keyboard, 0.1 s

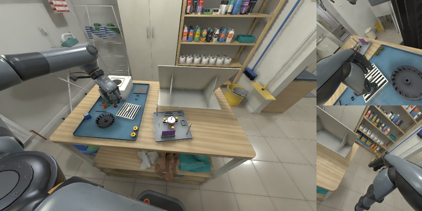R 488 140 133, 0 100 1, 25 -1 97, 96, tips 17 -13 122, 29 106 123, 6 107 125, -18 107 121. L -252 396 428, 2 100 -4, -89 3 45, 36, tips 17 -21 124, 26 -73 125, 6 -73 125, -13 -40 66. Base. Head 15 45. Camera 512, 0 71 70, 100 0 0

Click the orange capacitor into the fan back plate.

L> a21 f1 w11 q4 j1
